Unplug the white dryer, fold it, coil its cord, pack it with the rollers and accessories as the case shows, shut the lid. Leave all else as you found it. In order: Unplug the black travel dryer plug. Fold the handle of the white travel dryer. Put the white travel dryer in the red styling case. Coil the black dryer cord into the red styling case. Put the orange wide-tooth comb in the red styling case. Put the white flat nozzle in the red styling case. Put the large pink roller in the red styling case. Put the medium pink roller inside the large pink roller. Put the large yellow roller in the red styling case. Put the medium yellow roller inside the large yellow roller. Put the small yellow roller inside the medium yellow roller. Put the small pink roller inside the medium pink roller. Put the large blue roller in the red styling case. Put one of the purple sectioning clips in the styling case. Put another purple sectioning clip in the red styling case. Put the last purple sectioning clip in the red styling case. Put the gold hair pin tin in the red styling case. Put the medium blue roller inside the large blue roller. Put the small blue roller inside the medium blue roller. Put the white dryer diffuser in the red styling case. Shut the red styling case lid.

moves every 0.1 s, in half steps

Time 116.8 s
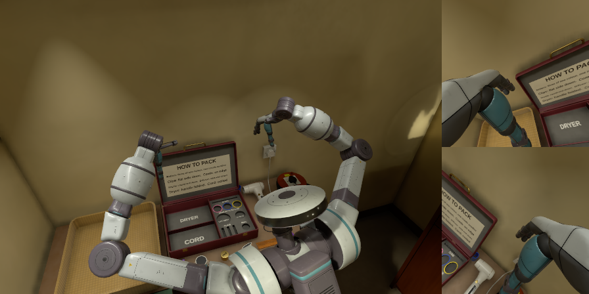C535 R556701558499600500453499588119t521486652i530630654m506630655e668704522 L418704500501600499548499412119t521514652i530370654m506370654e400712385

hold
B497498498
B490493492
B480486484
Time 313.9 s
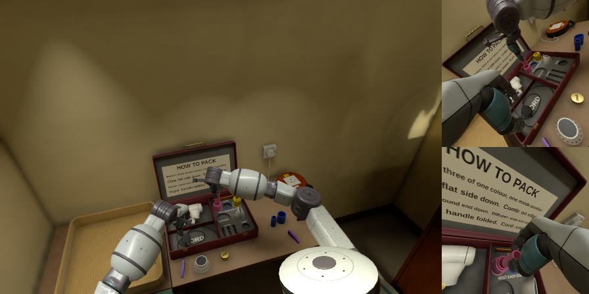C535 R489772524501600499521501598020t522539653i530579654m506579655e592729461 L450757453499600499484499401047t521476654i530409655m506408654e400725326

R499502502
Rt500507498i499497499
hold
R500502500502500501500m500496499
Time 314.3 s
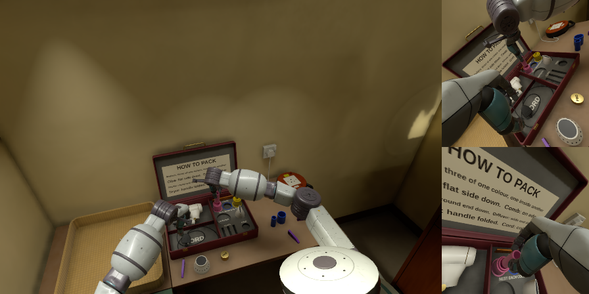C535 R489772524500600500521500598020t522538653i530579654m506579655e592730461 L451757453499600499484499401047t521476654i530409655m506408654e401725326

R500508500503500499500t501508498
R502512501
R502512501503500499500
R501510503
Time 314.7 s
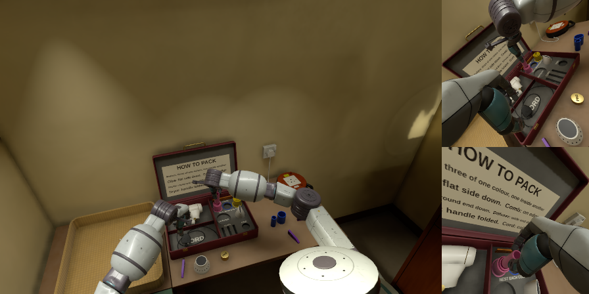C535 R489774524501600501521499598020t522538653i529579654m505579655e592731461 L451757454499600499484499401047t521476654i530409655m506408654e400725326

R499512502
R500512500
R500512500
R500512500
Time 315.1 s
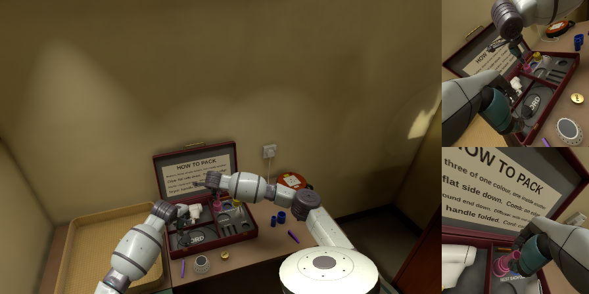C535 R489777524501600502521498598020t522538653i529579654m505579655e592732461 L451757454499600499484499401047t521476654i530409655m506408654e400725326

R500512500
R500512500
R500512500
R500512500
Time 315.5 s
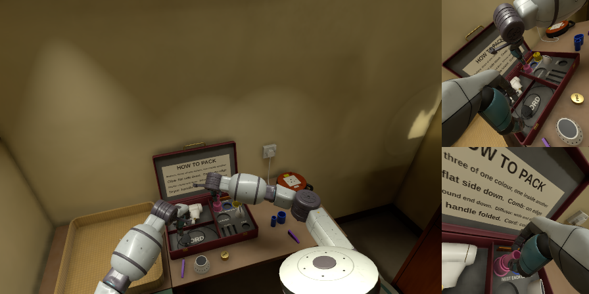C535 R489779524501600502521498598020t522538653i529579654m505579655e593734461 L451757453499600499484499401047t521476654i530409655m506408654e400725326

R500510500
R500510500
R500512500
R500512500e502498501
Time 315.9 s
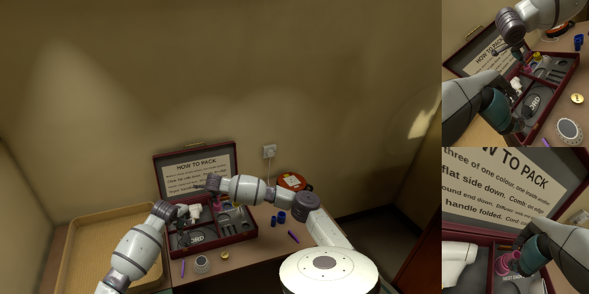C535 R489782524501600502521498598020t522538653i529579654m505579655e593735461 L451757453499600499484499401047t521476654i530409655m506408654e400725326

R500512500
R500510500
R500512500
R500512500
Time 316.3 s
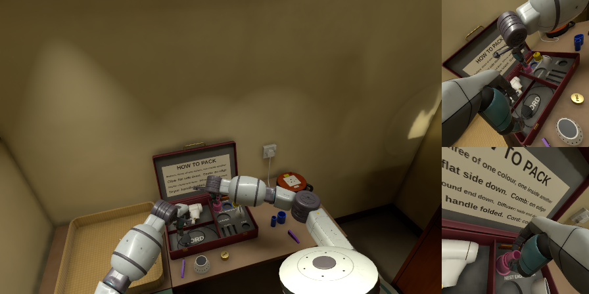C535 R489784524501600502521498598020t522538653i529579654m505579655e593736461 L451757453499600499484499401047t521476654i530409655m506408654e400725326

R500512500
R500512500t499508498
R500512500
R500512500
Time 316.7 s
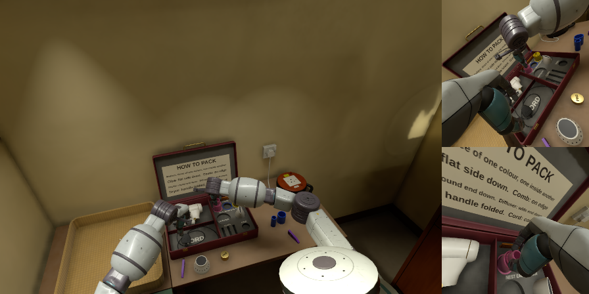C535 R489787524501600502521498598020t522538653i529579654m505579655e593737461 L451757453499600499484499401047t521476654i530409655m506408654e400725326

R500510500
hold
hold
Rt501506498
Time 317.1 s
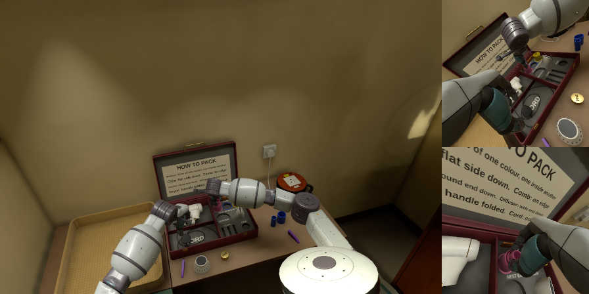C535 R489788524501600502521498598020t521538653i529579654m505579655e593738461 L451757454499600499484499401047t521476654i530409655m506408654e400725326

Rt500503500i500499500m500498500
Rt500499500i500501500m500501500
hold
Ri500501500m500501500
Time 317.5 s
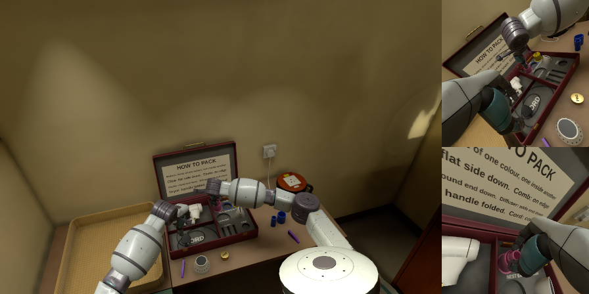C535 R489788524501600502521498598023t521537653i529580654m505580655e593738461 L451757453499600499484499401047t521476654i530409655m506408654e400725326

Rt500499500i500501500m500501500
Rt500498500i500503500m500503500
Rt500493500i500506500m500508500
Rt500492500i500507500m500508499
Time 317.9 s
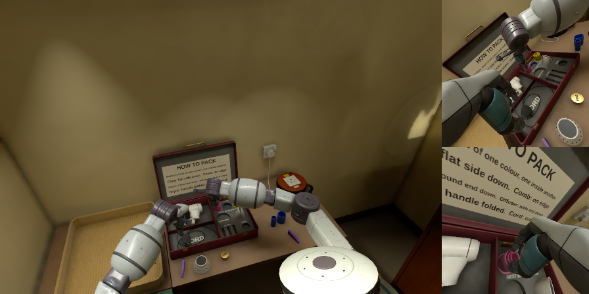C535 R489788524501600502521498598028t521534653i529583654m505583655e593738461 L451757453499600499484499401047t521476654i530409655m506408654e400725326

Rt500494500m501505499
Ri500502501m501501500
hold
Ri500499500m500499500
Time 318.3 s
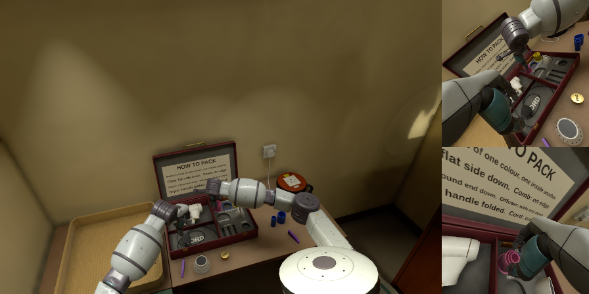C535 R489788524501600502521498598039t521529653i529588655m506588655e593738461 L451757453499600499484499401047t521476654i530409655m506408654e400725326

R510486498
R521468497
R553464493500496500500
R586476485498494499500e596488519
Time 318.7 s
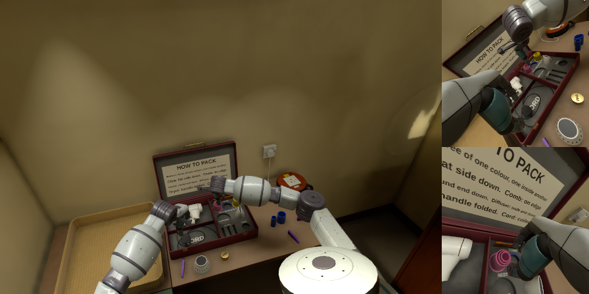C535 R497782523501600502519498598038t521528653i529587654m506587654e599736463 L450757453499600499484499401047t521476654i530409655m506408654e400725326

R610486481498494499500e621492518
R622490480497492501500e632498513
R626494480497492501500e639504505
R626496480497492501500e631504497
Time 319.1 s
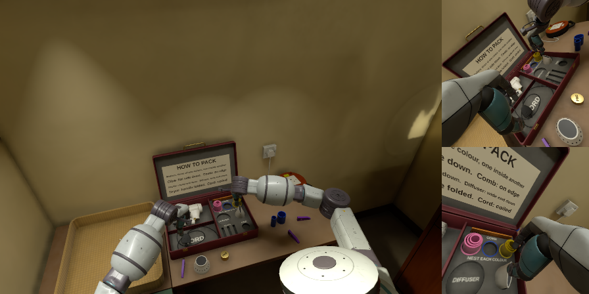C535 R522780518500600503513497599038t521528653i529587654m506587654e627735465 L451757454499600499484499401047t521476654i530409655m506408654e400725326

R625500478496492498500e631504488
R625502478496492498500e631506480
R625504478496492500500e632506472
R626506480496492500500e630506464
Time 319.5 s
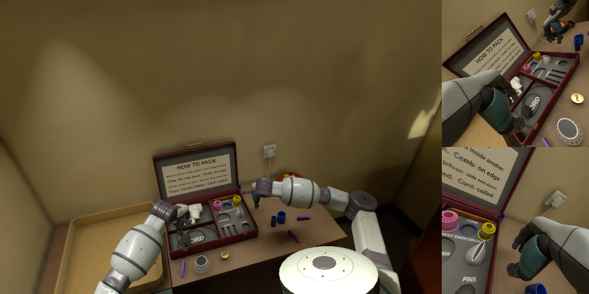C535 R549780513500600501507499600038t521528653i529587654m506587654e655737460 L451757454499600499484499401047t521476654i530409655m506408654e400725326

R626506480498492499500e627504456
R624508480498492499500e624504448
R620512480496492500500e618504443
R610516481496492500500e608504440
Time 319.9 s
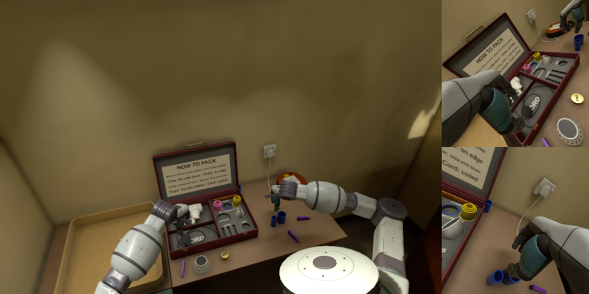C535 R574782508500600501501499600038t521528653i529587654m506587654e681737449 L451757453499600499484499401047t521476654i530409655m506408654e400725326

R588522486e583506450
R563522491500496500500
R532518494
R512506499
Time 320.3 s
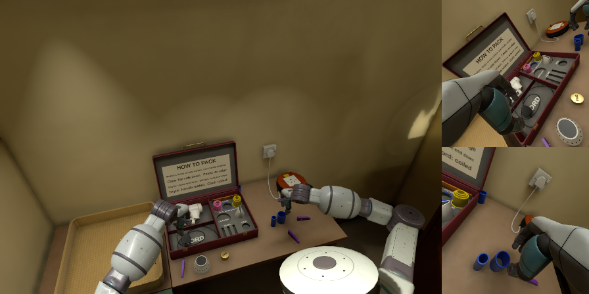C535 R586786506500600501498499600038t521528653i529587654m506587654e695739440 L451757453499600499484499401047t521476654i530409655m506408654e400725326

R500502500
hold
hold
hold
R496502498t500498500i500503500m500503500
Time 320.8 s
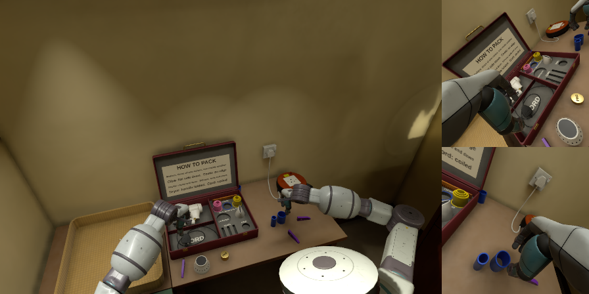C535 R586786506500600500499500600038t521528653i529587654m506587654e695739440 L451757454499600499484499401047t521476654i530409655m506408654e400725326

R492504498498500499500t500494500i500506500m500506500
R491506500t500491500i500509500m500509500
R491506500t500489500i500511500m500510500
R492506498
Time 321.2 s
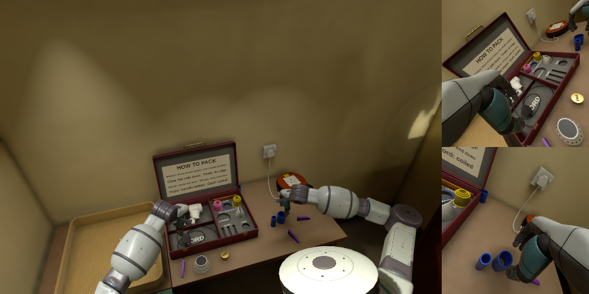C535 R584787505500600499499501600055t521520653i530596655m506596655e693740441 L451757454499600499484499401047t521476654i530409655m506408654e400725326

R492510498
R487526498499500497500m500502500
R483542498
R485544499
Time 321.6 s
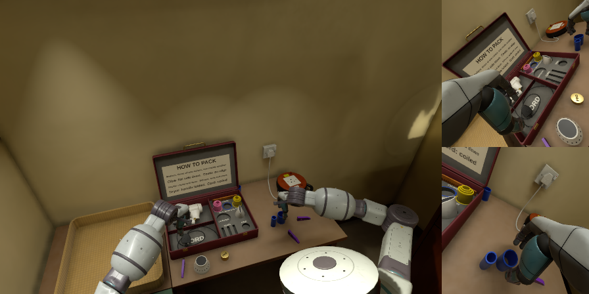C535 R581792505502600499499501600064t521516653i530600654m506600655e691742443 L451757453499600499484499401047t521476654i530409655m506408654e400725326

R494538499e497510501
R498520499
hold
R500500500
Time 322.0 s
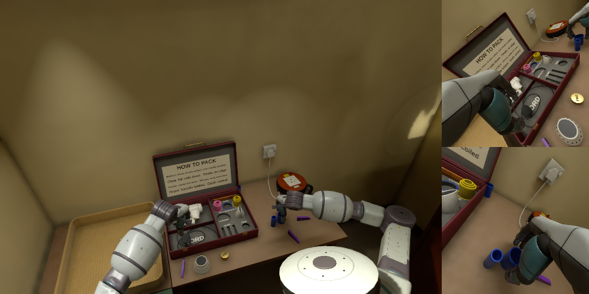C535 R581797505502600499499501600064t521516653i530600654m506600655e690743443 L451757453499600499484499401047t521476654i530409655m506408654e400725326

hold
Rt500502500i500498500m500498500
Rt500506500i500495500m500495500
hold
Ri500495500m500495500
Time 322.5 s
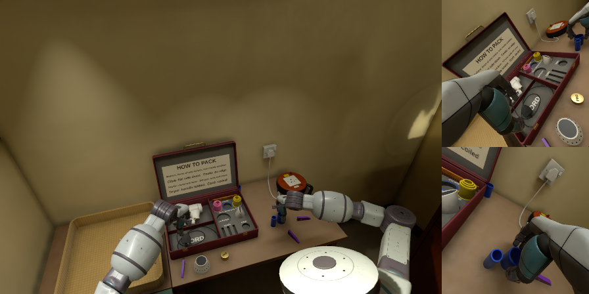C535 R581798505502600499499501600055t521520653i530596655m506596654e690743443 L451757453499600499484499401047t521476654i530409655m506408654e400725326

Rt500504500i500495500m500495500
Rt500504500i500495500m500495500
Rt500504500i500495500m500495500
Rt500504500i500495500m500495500
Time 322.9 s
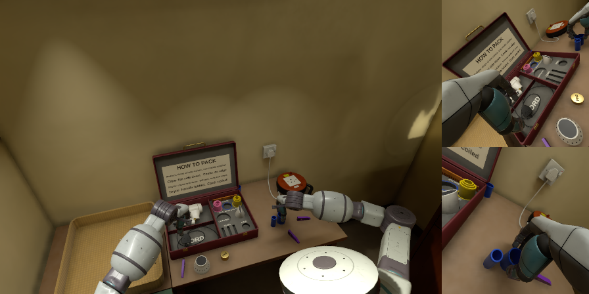C535 R581798505502600499499501600046t521524653i529591655m506591654e690743443 L451757454499600499484499401047t521476654i530409655m506408654e400725326

Rt500504500i500495500m500495500
Rt500500499i500495500m500495500
Rt500502500i500499500m500499500
Rt501507499i500498499m500499499
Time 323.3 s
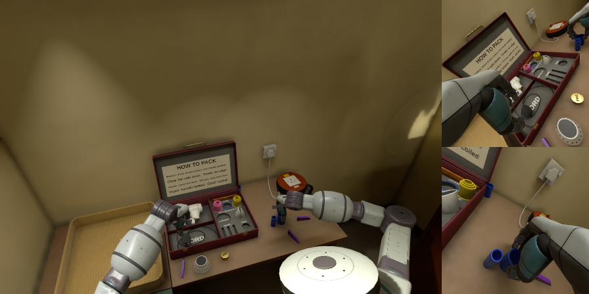C535 R581798505502600499499501600043t521524653i529587655m506587655e690743443 L451757453499600499484499401047t521476654i530409655m506408654e400725326

Rt501512498i500497499m500499499
Rt501512498i500495499m500497499
R500494500t501511498i500493499m500496499
R500472500m500495499
